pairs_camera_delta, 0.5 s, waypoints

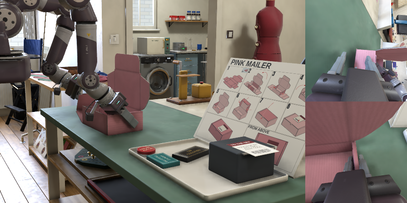R -74 77 1382, 63 67 39, 55 -2 -84, 20. L -244 -6 1628, 82 57 -2, 38 -57 -72, 60. Base. Camera 357, 0 -98 -18

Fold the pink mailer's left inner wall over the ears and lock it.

R: position x=+2 y=+5 z=+2 rotation rx=+0.8 ry=+0.6 rz=-1.4 grip=-1 | L: position x=+31 y=-5 z=-49 rotation rx=-0.2 ry=+0.2 rz=-0.4 grip=-3 | base forward=+0 left=+0 turn_left=+0.0
